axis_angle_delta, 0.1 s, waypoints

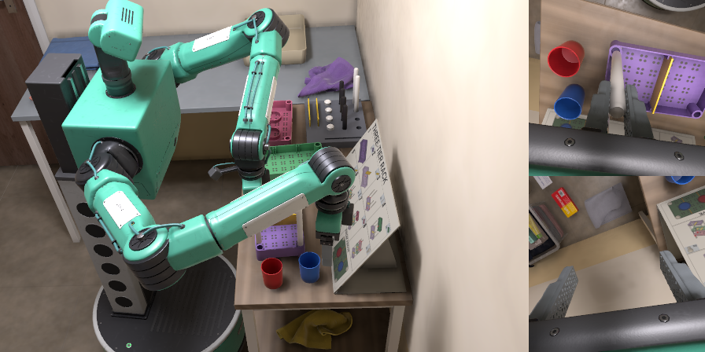R 636 -396 339, -1 0 -100, 6 100 0, 88. L 427 -175 209, 0 0 -100, -19 98 0, 15. Base. Camera 677 -1195 1269, -15 72 -67, 99 15 -7

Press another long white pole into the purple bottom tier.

right position: 0.0 0.0 0.0; rotation: -1.00 -0.08 0.04 0.1
left position: 0.0 0.0 -0.2; rotation: -0.99 0.16 0.06 0.2; gripper: 0.0
base: 0.1 0.0 0.0
